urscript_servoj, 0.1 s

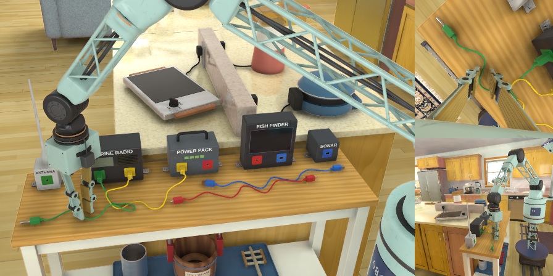R joints 27 58 83 0 39 17, 837 -417 32, 1 0 -100, -71 -71 0, 24. Torso joints 236. Base. Camera 694 669 916, -17 -83 -53, -98 19 1
servoj([0.4784, 1.0167, 1.4431, 0.0055, 0.6778, 0.3008])
rq_move(221)
set_torso([0.236])
set_base([0.000, 0.000, 0.0000])

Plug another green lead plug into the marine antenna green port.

servoj([0.4726, 0.9949, 1.4432, -0.0014, 0.6841, 0.2727])
set_base([0.000, 0.000, -0.0004])
